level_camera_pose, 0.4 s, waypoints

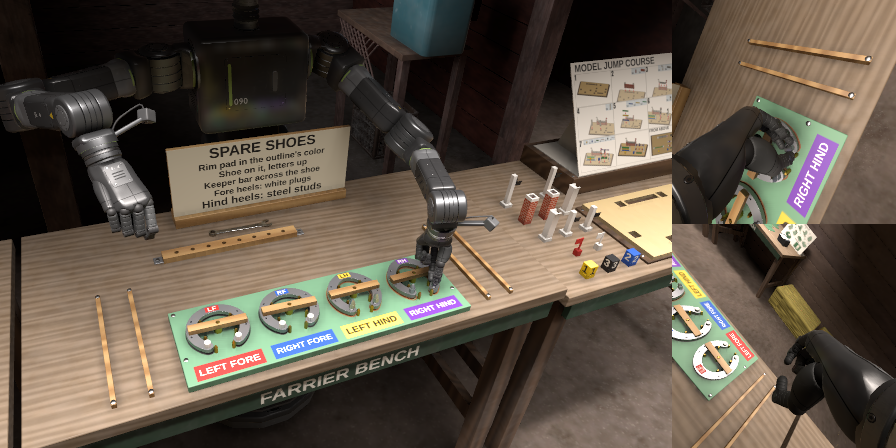R -301 619 789, 1 100 0, 70 0 -72, 10, tips 17 29 106, 17 65 108, 7 43 74, -10 40 66, -22 39 59. L 300 864 995, -5 93 -37, -13 -37 -92, 8, tips 15 -35 124, 24 -57 125, 7 -59 125, -10 -41 65, -21 -39 59. Base. Camera 920, 4 59 81, 100 -7 0
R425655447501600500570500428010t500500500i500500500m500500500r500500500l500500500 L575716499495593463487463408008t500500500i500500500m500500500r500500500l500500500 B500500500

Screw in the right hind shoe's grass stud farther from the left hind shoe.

L575716499480593468450463422000t501486496i499505498m499508497r500500496l501500497
